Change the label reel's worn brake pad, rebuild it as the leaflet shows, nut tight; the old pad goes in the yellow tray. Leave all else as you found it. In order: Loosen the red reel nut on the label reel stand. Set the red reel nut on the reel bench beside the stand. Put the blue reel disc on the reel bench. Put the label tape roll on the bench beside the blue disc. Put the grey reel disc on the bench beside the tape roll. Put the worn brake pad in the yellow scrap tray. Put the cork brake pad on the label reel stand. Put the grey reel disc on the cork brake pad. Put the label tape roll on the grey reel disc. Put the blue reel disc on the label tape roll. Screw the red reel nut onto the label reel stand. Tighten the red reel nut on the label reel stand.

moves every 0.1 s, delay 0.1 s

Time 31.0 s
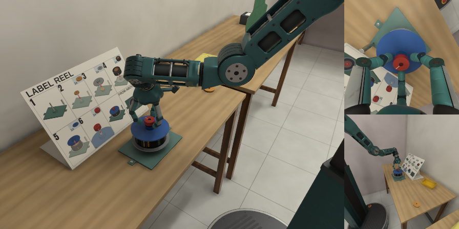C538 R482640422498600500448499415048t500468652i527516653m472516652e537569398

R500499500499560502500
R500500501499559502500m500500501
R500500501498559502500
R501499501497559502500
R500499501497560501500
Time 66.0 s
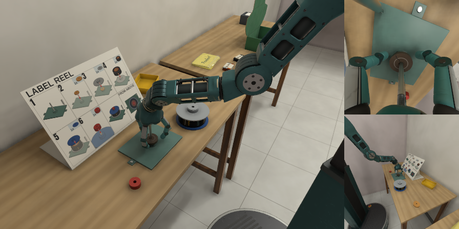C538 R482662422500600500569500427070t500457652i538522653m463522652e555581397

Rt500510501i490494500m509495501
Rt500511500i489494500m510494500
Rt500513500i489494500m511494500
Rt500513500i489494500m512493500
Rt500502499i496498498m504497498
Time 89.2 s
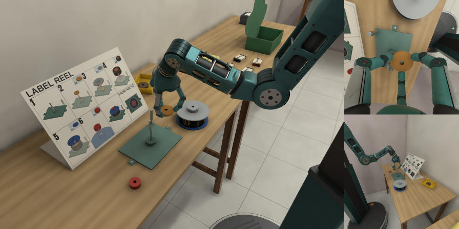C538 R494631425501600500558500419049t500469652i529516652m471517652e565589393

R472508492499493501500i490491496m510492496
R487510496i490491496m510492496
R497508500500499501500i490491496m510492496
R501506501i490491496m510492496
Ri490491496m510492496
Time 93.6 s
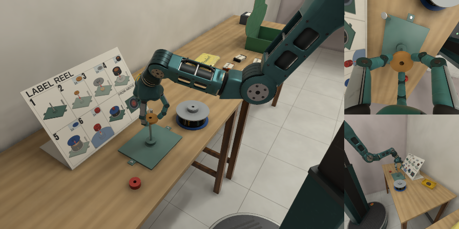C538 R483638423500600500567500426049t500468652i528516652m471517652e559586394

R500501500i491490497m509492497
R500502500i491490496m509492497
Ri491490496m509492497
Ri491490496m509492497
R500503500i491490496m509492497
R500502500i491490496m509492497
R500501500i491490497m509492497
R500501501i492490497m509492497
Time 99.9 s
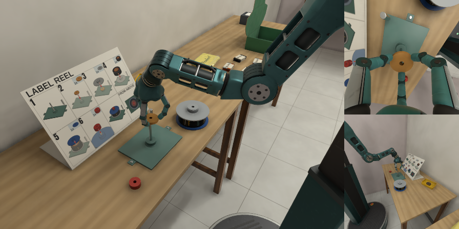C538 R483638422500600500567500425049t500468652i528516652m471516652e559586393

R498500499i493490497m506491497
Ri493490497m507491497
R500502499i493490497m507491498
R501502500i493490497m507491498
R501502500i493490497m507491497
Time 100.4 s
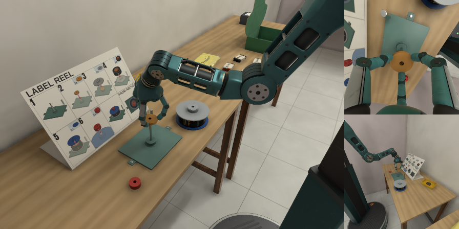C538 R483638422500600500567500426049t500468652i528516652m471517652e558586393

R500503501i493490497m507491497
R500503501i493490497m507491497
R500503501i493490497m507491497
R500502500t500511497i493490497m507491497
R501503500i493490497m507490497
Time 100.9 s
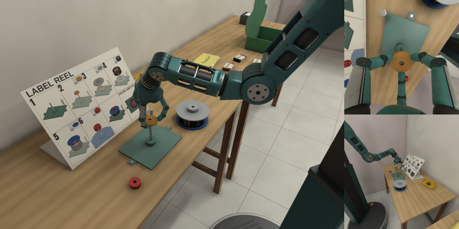C538 R482640422500600500567500426049t500468652i528516652m471517652e558586393

R501503500i493490497m507490497
R500503500t500510497i493490497m507490497
R500503500i493490497m507490497
R500503500i493490497m507490497
R500503500i493490497m507490497
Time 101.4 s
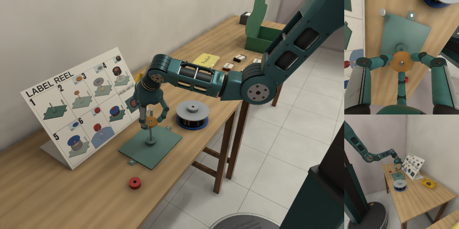C538 R482641422500600500567500426049t500468652i528516652m471517652e558586393

R500503500i493490497m507490497
R500503500i493490497m507490497
Ri493490497m507490497
R500502500i493490497m507490497
R500503500i493490497m507490497
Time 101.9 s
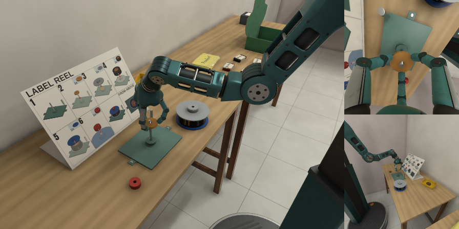C538 R482642422500600500567500425049t500468652i528516652m471517652e558586393

R500504500i493490497m507490497
R500503501i493490497m507490497
R500503501i493490498m507490497
R501502500i493490498m507490497
R501503500i493490497m507490497
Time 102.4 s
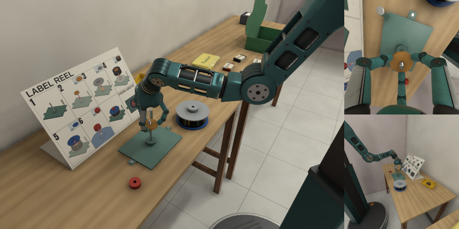C538 R482644422500600500567500426049t500468652i528516652m471517652e558586393

R501503500i493490497m507490497
R500503501i493490497m506490497
R500503500i493490497m506490497
R500503500i493490497m507490497
R500503500i493490497m507490497
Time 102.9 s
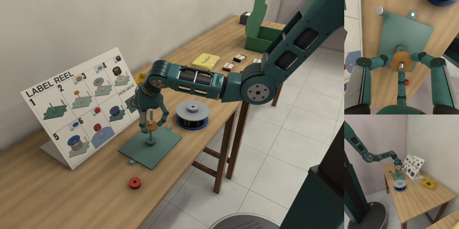C538 R482646422500600500567500426049t500468652i528516652m471517652e558586393

R500503500i493490497m506490497
R500502500i493490497m506490497
R501502500i493490497m506490497
R501503500i493490497m507490497
R500504500i493490497m507490497
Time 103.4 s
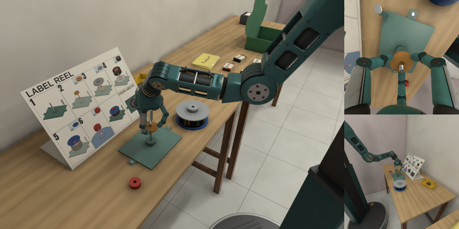C538 R482647422500600500567500426049t500468652i528516652m471517652e559586393

R500503501i493490497m507490497
R500503501i493490497m506490497
Ri493490497m507490497
R501503500i493490497m507490497
R501503500i493490497m507490497
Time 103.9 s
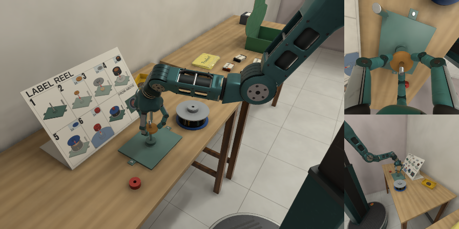C538 R482649422500600500567500426049t500468652i528516652m471517652e558586393

R500504500i493490497m507490497
R500503500i493490497m507490497
R500502500i493490497m507490497
R500502500i493490497m507490497
R500503500i493490497m507490497
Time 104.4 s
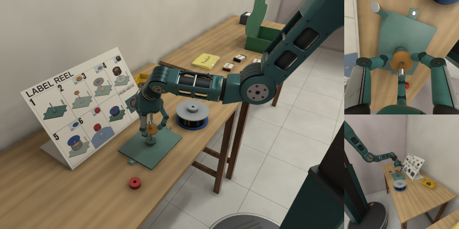C538 R482650422500600500567500426049t500468652i528516652m471517652e558586393

R500503500i493490497m507490497
R500503500i493490497m506490497
R500503500i493490497m506490497
R500503500i493490497m507490497
R500502500i493490497m507490497
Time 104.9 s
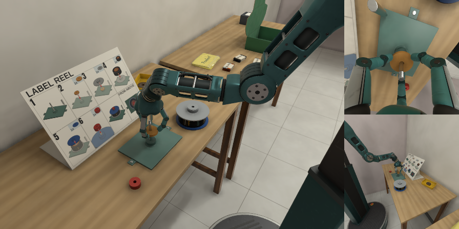C538 R482652422500600500567500425049t500468652i528516652m471517652e558586393

R500502500i493490497m507490497
R500503500i493490497m506490497
R500503500i493490497m506490497
R500503500i493490497m507490497
R500503500i493490497m507490497
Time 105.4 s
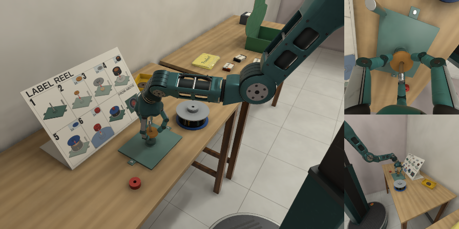C538 R482653422500600500567500426049t500468652i528516652m471517652e558586393

R500503500i493490497m507490497
R500503500i493490497m506490497
R500503501i493490497m506490497
R500503501i493490497m507490497
R500502500i493490497m507490497
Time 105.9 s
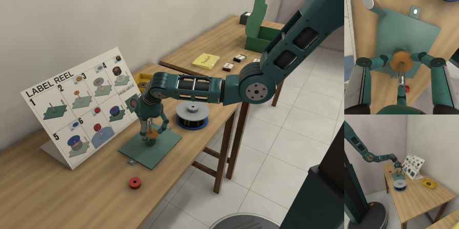C538 R482655422500600500567500426049t500468652i528516652m471517652e557585393

R501503500500500499500i493490497m507490497
R501503500i493490497m507490497
R500503500i493490497m507490497
R500503500i493490497m507490497
R500503500i493490497m507490497
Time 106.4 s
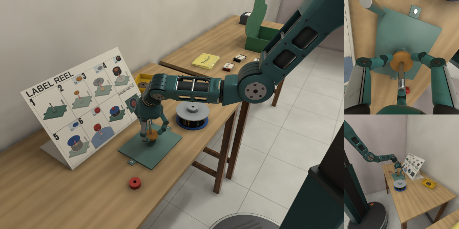C538 R482656422501600500567499426049t500468652i528516652m471517652e557585394

R500503500i493490497m507490497
R500503500i493490497m507490497
R500503500i493490497m507490497
Ri493490497m507490497
R501501500i493490496m507490497
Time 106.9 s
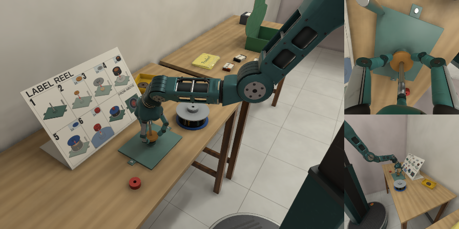C538 R482658422501600500567500426049t500468652i528516652m471517652e556585394

Ri493490496m507490497
Ri493490497m507490497
Ri493490497m507490497
Ri493490497m507490497
Ri493490497m507490497
Ri493490497m507490497
Ri493490497m507490497
Ri493490497m507490497
Ri493490497m507490497
Ri493490497m507490497
Ri493490497m507490497
Ri493490497m507490497
R500503500i493490497m507490497
R500509500i493490497m507490497
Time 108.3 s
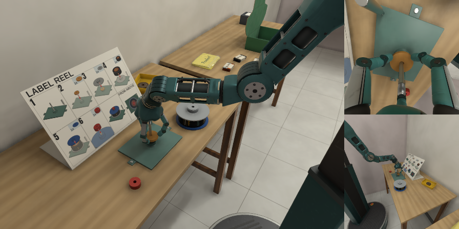C538 R482658422501600500567500426049t500468652i528516652m471517652e556585394

R500512500i493490497m507490497
R500508500i493490497m507490497
R500503500i493490497m507490497
Ri493490497m507490497
Ri493490497m507490497
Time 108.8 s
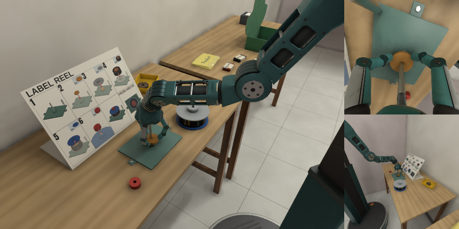C538 R482662422501600500567499425049t500468652i528516652m471517652e555584394

Rt500506498i496494498m504494498
Rt500501500i499499500m501499500
R500499500500501500500t500499500i501500500m499500500
Rt500499500i501501500m499501500
R500496500t500498500i502501500m498501500
R500486500t500498500i502501500m498501500
R500474500t500492500i506504500m494504500
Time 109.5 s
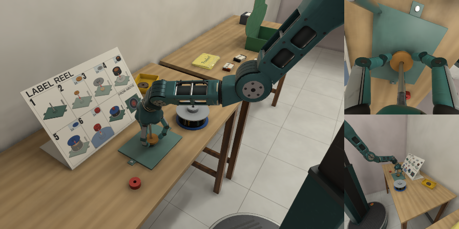C538 R482661422501600500566500425053t500466652i530517652m469518652e555584394

R500463501t500492500i506504500
R501458500
R500457500
R502462502
R508469508499502500500
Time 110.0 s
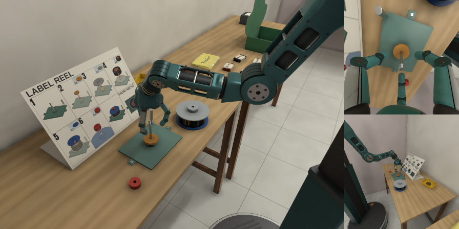C538 R483641422500600500566500425068t500458652i537521652m463521652e558586393

R518478517499503500500
R530487528500505499500
R538494536500506499500
R542501539500506500500
R542505539500506500500
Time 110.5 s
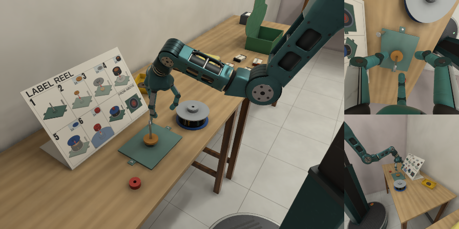C538 R493633432500600500561499421068t500458652i537521652m463521652e565588396

R542510538500506500500
R541513538501507500500
R540516537501507500500
R536519534501506500500
R529522527500504500500
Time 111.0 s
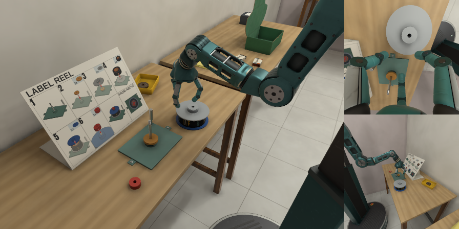C538 R515638452499600500552500414068t500457652i537521652m463521652e576591397

R520522518500503499500
R509517508
R502510502
hold
R500501500
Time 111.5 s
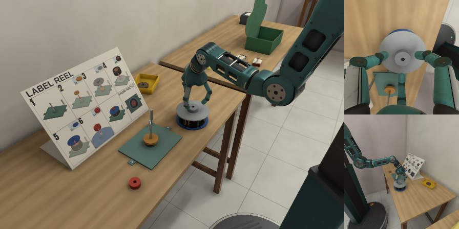C538 R524647460500600499548499412068t500457652i537521652m463521652e579591398

hold
hold
R500507498
R500513496501499500500t500504499i495497499m505497499
R501516497t500502500i498499500m502499500
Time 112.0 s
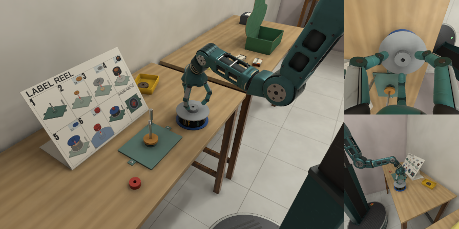C538 R524648460500600500548500412068t500457652i537521652m463521652e579591398

R501512499t500502500i497498500m503498500
R500507500t500506500i493496499m507496499
Rt500501500i499499500m501499500
Ri501501500m499501500
hold
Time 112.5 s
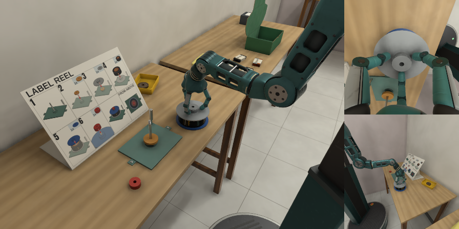C538 R524654459500600500548500413055t500463652i531518652m470518652e580591397

Rt500503501i498499501m502499501
Rt500509500i492495500m508495500
Ri493496500m507496500
Rt500507498i491495497m509495497
Rt500501500i499499500m501499500
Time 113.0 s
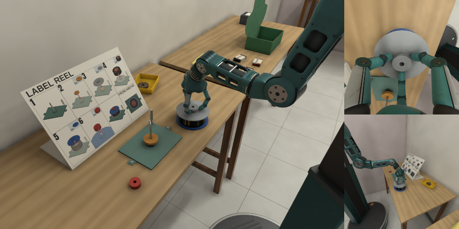C538 R524653459500600500548500413046t500469652i527516652m473516652e580591397

Rt500502500i497499500m502499500
Rt500511496i487492495m513492495
Rt500521491i475486487m525486487
R500499500t500524489i471483483m529483483
R500496500i472484484
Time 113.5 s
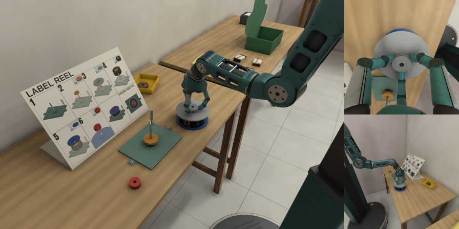C538 R524653459500600500548500413039t500472651i524514651m476514651e580591397

R499490499
R494478495
R487468488500498500500t500521491
R476465479500496500500
R467469470499495500500
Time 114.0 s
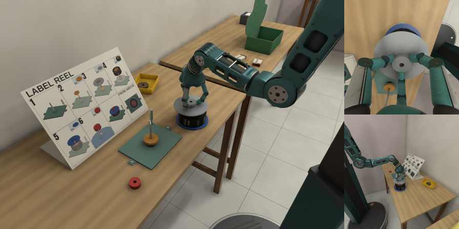C538 R520644456500600501550501413039t500472651i524514651m476514651e579591397

R460475465499494500500
R459481463499494500500
R458484463500493500500
R458488462500493500500
R457491461499493500500
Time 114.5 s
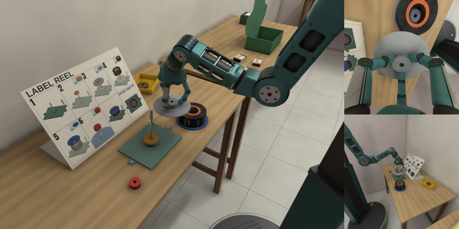C538 R500633438500600501559501419039t500472651i524514651m476514651e570590396

R459495463499494500500
R466500469499495501500
R476505478500496501500
R487509489
R496510497
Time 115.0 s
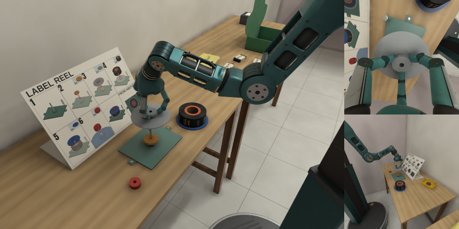C538 R483632422500600500566500425039t500472651i524514651m476514651e558586394

R501506500
R501502500
Ri473485485
hold
hold
R500501501
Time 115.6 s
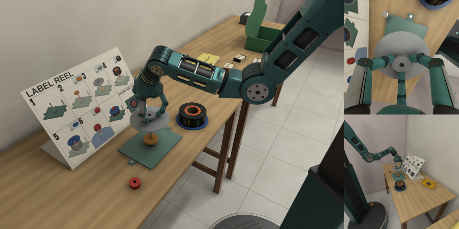C538 R482635422500600500566500425039t500472651i524514651m476514651e558586393

R500503502i472486485
R500504501i472486485
R500505500i472486485
R500506500i472486485
R501506500i472486485
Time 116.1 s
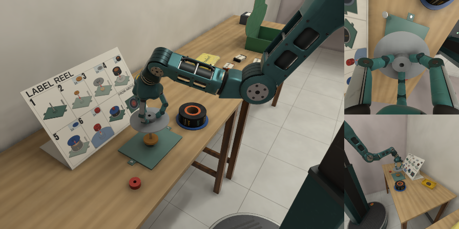C538 R482636422500600500566500425039t500472651i524514651m476514651e558586393

R501504500i472486485
Ri472486485
Ri472486485
Ri472486485
Ri472486485
R500508500i472486485
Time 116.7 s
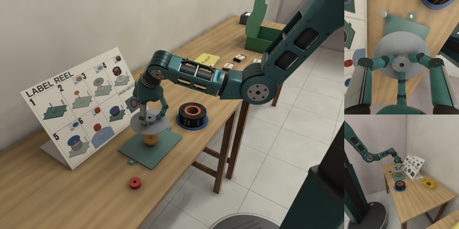C538 R482638422500600500566500425039t500473651i524514651m476514651e558586393

R500520500i472486485
R500533500i472486485
R501546500
R499547501
R499533501
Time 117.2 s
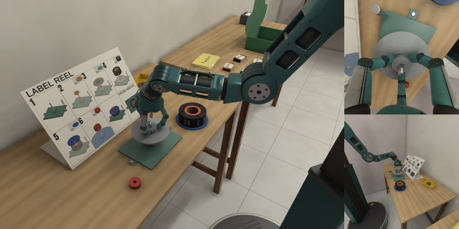C538 R483652422499600500566500425039t500473651i524514651m476514651e558585393

R500516500
hold
hold
hold
Ri475485486m527484485
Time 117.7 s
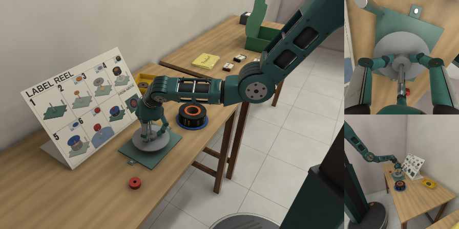C538 R483658422499600500566501425039t500473651i524514651m476514651e557585394

Rt500510497i487492495m514492495
R500499500500501500500t500499500i499500500m500500501
Ri501500500m499500500
R500496500500501500500t500499500i501501500m499501500
R500482501t500498499i501501499m499501499
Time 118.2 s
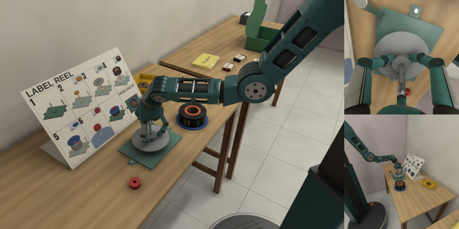C538 R483658422500600500566500425043t500470652i525515652m474515652e557585394

R500465501t500497499i502501499m498501499
R500454500t500490500i509505500m492505500
R502454501t500485501i514508501m487508501
R508467506500501499500t500481501i517510501m483510501
R517484515500503499500t500481501i518510501m483510501
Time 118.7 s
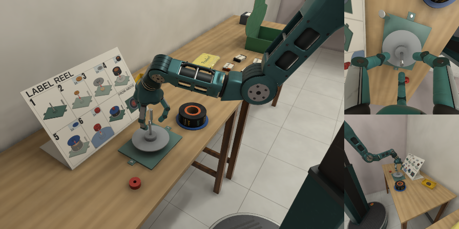C538 R483639423499600500565501424065t500459652i535520652m465520652e559586393

R528497526499504499500t500481500i517510500m483510500
R536502534499505500500t500481500i517510500m483510500
R541505538500506500500t500482500i517510500m483510500
R542507538500506500500t500487500
R541510538500506499500t500492500
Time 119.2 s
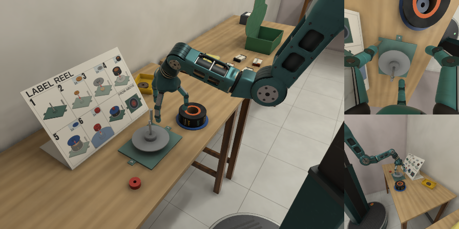C538 R499638438499600500559500419124t500429652i561535653m439535653e568589396

R540512537501506499500
R539515537501506500500t500499500
R538518535500506500500
R531520528500505499500
R522521520501503499500
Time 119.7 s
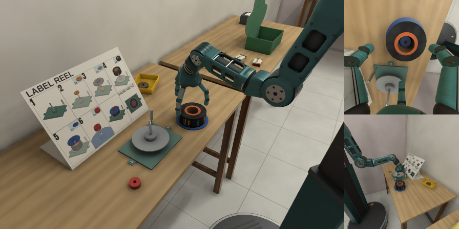C538 R521647457500600499549499413133t500424652i565537652m435537653e578591398

R512518510
R504513503
hold
hold
R500500500
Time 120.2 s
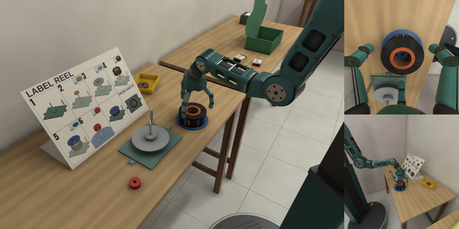C538 R524652460500600500548500412133t500424652i565537652m435537653e579591398

hold
R500502500
R500510499
R500520498
R501524498
R500520499500501501500
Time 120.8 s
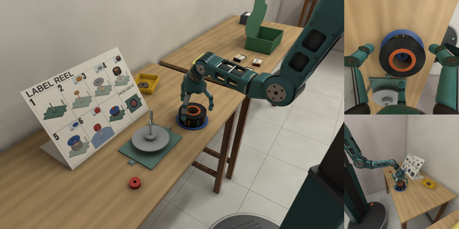C538 R524657460500600500548500412133t500424652i565537652m435537653e579591398

R500512500
hold
hold
hold
Rt500507500i495497500m504498500
Rt500512500i490494500m509495500
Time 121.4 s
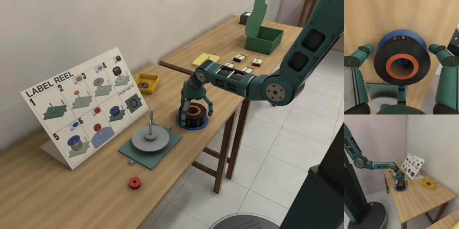C538 R524662459500600500548500412133t500424652i565537652m435537653e578591399

Rt500512500i490494500m509495500
Rt500508500i490494500m509495500
Rt500505500i501500500m509495500
Rt500498501i493496501m505497501
Rt500509502i479488500m518489500
